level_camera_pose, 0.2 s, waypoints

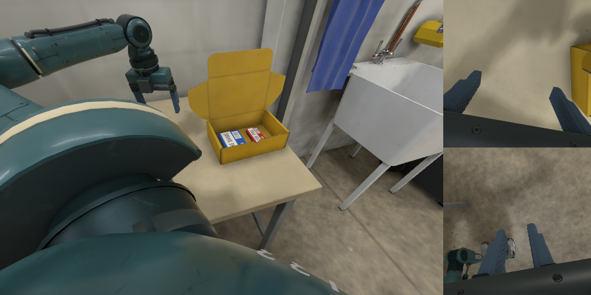R 503 309 -127, 14 98 11, 61 0 -80, 29. L -192 298 487, 4 100 5, 99 -4 -10, 95. Base. Head 54 44. Camera 459, 0 69 72, 100 0 0
R626577218514598511561500420029 L452575372504600505599496490095 B500500500 E500500

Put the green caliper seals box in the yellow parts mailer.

L448571384513597520595493470095 E499500
